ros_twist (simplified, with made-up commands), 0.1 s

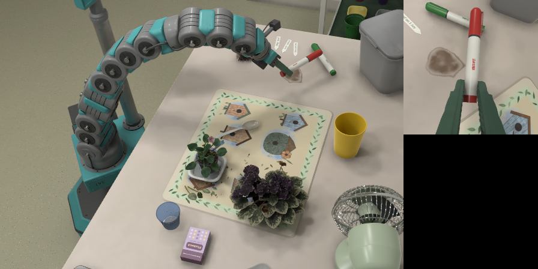R 312 632 843, 0 58 -81, 98 18 13, 18. Camera 1307 101 1894, -63 15 -76, 35 93 -11

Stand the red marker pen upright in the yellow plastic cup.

twist: {linear: {x: 0.125, y: -0.002, z: 0.163}, angular: {x: 0.35, y: -1.13, z: 0.97}}
gripper: {position: 0.008}
